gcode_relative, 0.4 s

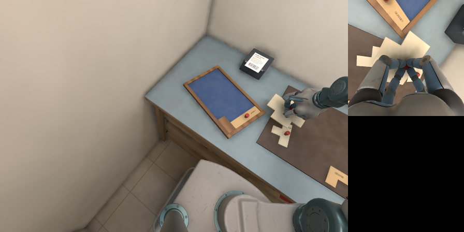R 552 -5 103, 29 13 -95, 91 -34 24, 11, tips 0 -13 155, 15 0 157, 0 17 157, -15 0 157. Base. Camera -10 199 727, 35 25 -90, 58 -81 0

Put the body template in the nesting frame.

G91 G1 X-20.0 Y49.7 Z0.6 A-0.5 B-0.2 C16.6 S0.5
M100 (thumb) 0.0 -1.1 1.1
M100 (index) 0.0 0.0 -1.0
M100 (middle) 0.0 -0.2 -1.0
M100 (ring) 0.0 0.0 -1.0
